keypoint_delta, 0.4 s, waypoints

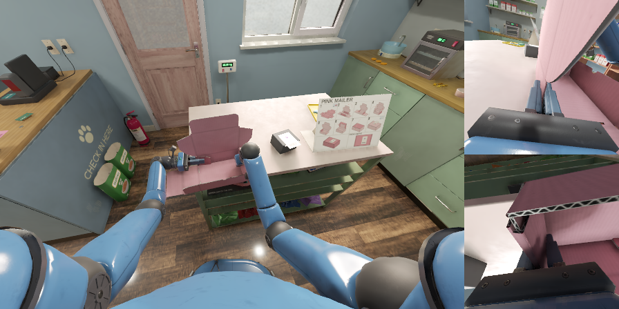R 56 664 500, -7 90 42, -97 4 -25, 21. L -160 652 513, 99 5 15, 15 -1 -99, 9. Base. Head 0 50. Camera 1559, 0 76 64, 100 0 0

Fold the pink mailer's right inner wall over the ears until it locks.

R502506502503500497523502503 L500500501499500502501500494 B500500500 E500500
